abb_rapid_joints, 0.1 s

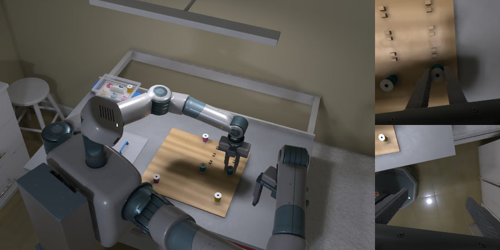R joints 24 113 1 120 -58 101 -151, 334 -503 362, 0 0 -100, 0 -100 0, 128. L joints 89 -9 -98 64 -88 82 92, 625 -168 58, 0 0 -100, 34 -94 0, 28. Torso joints 680. Base. Camera -430 -724 1431, 57 44 -69, 64 -77 4
T_ROB_R: MoveAbsJ [24.5,113.0,1.3,120.4,-57.7,101.1,-151.1], vmax, fine, tool0;
T_ROB_R: g_MoveTo 128.0;
T_ROB_L: MoveAbsJ [88.9,-8.6,-98.1,63.8,-87.7,82.2,92.3], vmax, fine, tool0;
T_ROB_L: g_MoveTo 28.0;
Set_torso [679.6];
Set_base [0.0,0.0,0.0];

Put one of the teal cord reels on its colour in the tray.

T_ROB_R: MoveAbsJ [24.4,113.0,1.4,120.5,-57.6,101.1,-151.1], vmax, fine, tool0;
T_ROB_L: MoveAbsJ [92.9,-3.8,-95.8,69.7,-85.2,85.2,93.0], vmax, fine, tool0;
T_ROB_L: g_MoveTo 0.3;
